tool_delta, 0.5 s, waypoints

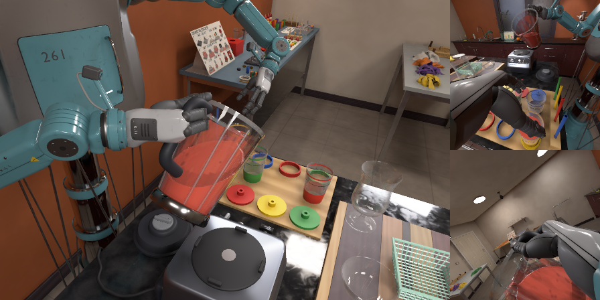R -21 251 482, 65 18 74, 76 -18 -62, 0, tips 46 53 117, 21 40 66, 5 40 64. L 82 439 925, -60 79 -11, -17 0 98, 92, tips 15 7 124, 21 -100 125, 4 -100 125. Base. Camera 651, 3 56 83, 100 -5 0

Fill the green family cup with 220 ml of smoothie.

R503500499500498499500t480516494i500503498m500502497 L533419440510501486499t500499500i500500500m500500500
